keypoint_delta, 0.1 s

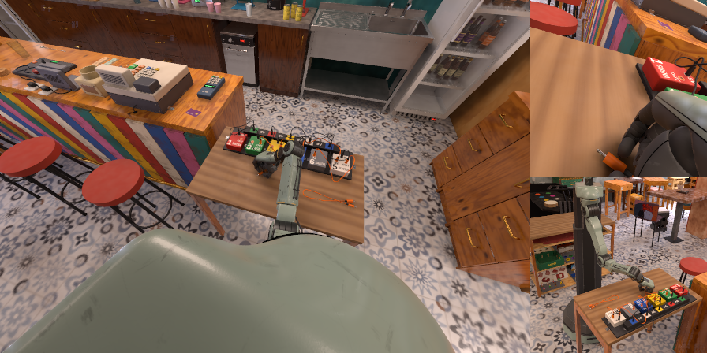R -17 772 528, -15 98 -16, -72 0 70, 8, tips 23 37 129, 24 77 130, 8 52 89, -13 49 80. Base. Head 38 57. Camera 772, 0 84 55, 100 0 0

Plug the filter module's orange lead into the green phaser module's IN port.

R513507512477489471471488477t500499500i500500500m500500500r500500500 B500500500 E499500
